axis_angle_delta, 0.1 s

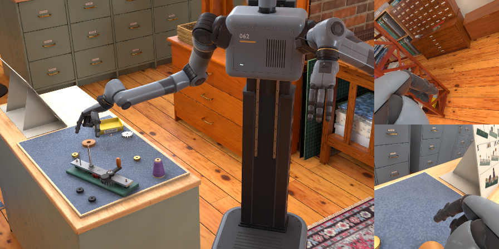R 214 -712 74, 41 -5 -91, -27 -96 -7, 58, tips 17 -3 124, 28 99 125, 6 44 75, -13 41 66. L 564 218 441, 0 1 -100, -100 1 0, 96, tips 17 13 122, 29 -106 123, 6 -107 125, -18 -107 121. Base. Camera 1977 252 1094, -85 -26 -45, -27 96 -3

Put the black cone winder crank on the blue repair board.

right position: 1.7 1.3 1.6; rotation: 0.00 0.15 0.99 11.1; gripper: 4.6; thumb: 0.0 0.9 -0.4; index: -0.1 -1.1 -0.3; middle: 0.0 0.0 0.0; ring: 0.0 0.0 0.0
left position: 0.0 0.0 0.0
base: 0.0 0.0 0.0
